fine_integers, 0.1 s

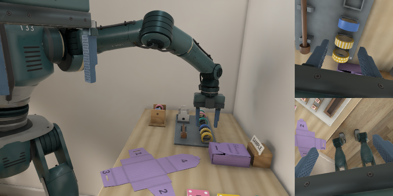R 443 -1 1131, 0 0 -100, 0 -100 0, 110. L 372 594 872, 0 0 -100, 80 60 0, 59. Base. Camera 748 -107 1186, -69 67 -27, 70 72 2
44339,-126,113071,-31411,4,11,11000,37174,59421,87214,14101,28024,34,5943,0,0,0

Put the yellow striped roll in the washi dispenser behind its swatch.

44342,-120,113073,-31412,4,10,11000,37272,59432,85891,14102,28032,37,5943,-10,3,0
